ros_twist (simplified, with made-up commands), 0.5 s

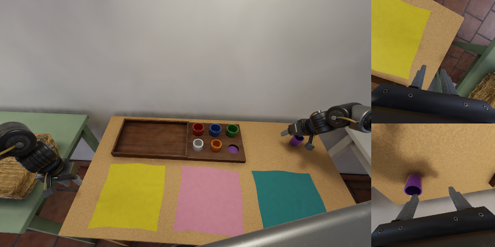R 505 -634 870, 40 -10 -91, 23 97 -1, 75. L 460 360 891, 0 0 -100, 9 100 0, 35. Base. Head -12 50. Camera 126 -16 1547, 63 -13 -77, -21 -98 0

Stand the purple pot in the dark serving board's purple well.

right_twist: {linear: {x: -0.010, y: -0.094, z: -0.003}, angular: {x: 0.00, y: -0.03, z: -0.10}}
right_gripper: {position: 0.075}
left_twist: {linear: {x: 0.000, y: 0.000, z: 0.000}, angular: {x: 0.00, y: 0.00, z: 0.00}}
left_gripper: {position: 0.035}
cmd_vel: {linear: {x: 0.000, y: 0.000}, angular: {z: 0.000}}
head: {pan: 0.00, tilt: 0.00}
